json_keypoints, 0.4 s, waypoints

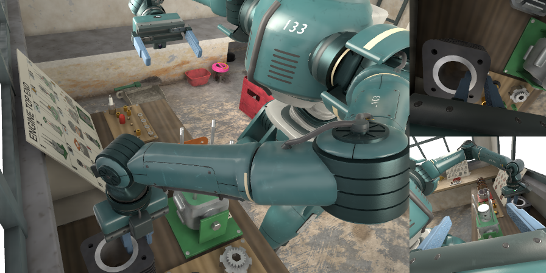R 316 -86 1069, 1 97 -26, 100 -1 -1, 110. L 497 183 845, -3 0 -100, -99 -11 2, 26. Base. Camera 563 511 1366, -39 -67 -63, -89 45 6
{"right": {"points": [315.0, -202.3, 1100.6, 251.0, -85.7, 1069.9, 381.0, -87.0, 1068.9]}, "left": {"points": [499.9, 182.3, 964.5, 473.9, 180.2, 845.1, 519.9, 185.2, 844.0]}, "base": [0.0, 0.0, 0.000]}

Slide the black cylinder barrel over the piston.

{"right": {"points": [314.0, -202.5, 1100.5, 250.1, -85.9, 1069.7, 380.0, -87.3, 1068.9]}, "left": {"points": [488.4, 165.6, 1096.8, 472.3, 157.2, 976.9, 503.2, 175.4, 976.8]}}
